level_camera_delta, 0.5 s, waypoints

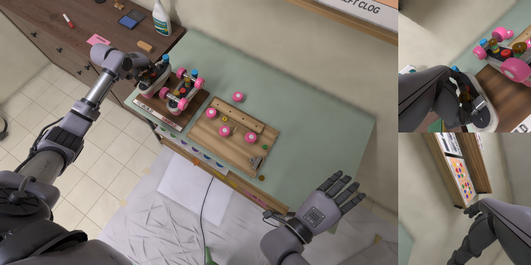R 368 570 44, 82 44 37, 18 -80 57, 96, tips 15 -12 123, 26 105 124, 5 106 125, -16 106 122, -40 102 103. L -234 711 542, -1 100 0, -66 0 -75, 10, tips 15 -28 108, 22 -61 109, 5 -44 63, -12 -42 56, -28 -40 51. Base. Head 33 69. Camera 869, 0 93 36, 100 0 0

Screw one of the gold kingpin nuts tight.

R500500500500500500500m500500500r500500500 L504500502499595499490t501493498i500507497m500501500r500500500l500501501 B500499500 E499500
